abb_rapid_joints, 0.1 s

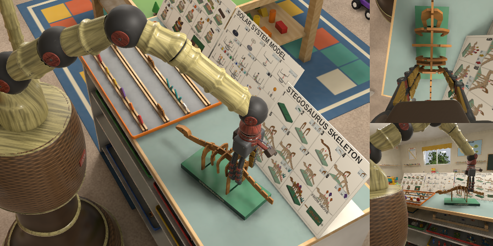R joints 4 54 -2 77 2 52 -151, 758 -43 140, -2 3 -100, 56 83 1, 66. Torso joints 246. Camera 743 -1068 1466, -11 67 -74, 99 16 -1
MoveAbsJ [4.1,54.0,-1.8,77.2,2.0,51.6,-151.5], vmax, fine, tool0;
g_MoveTo 66.3;
Set_torso [246.3];

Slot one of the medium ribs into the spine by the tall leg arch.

MoveAbsJ [4.0,54.4,-1.6,77.1,2.0,51.2,-151.5], vmax, fine, tool0;
g_MoveTo 56.4;
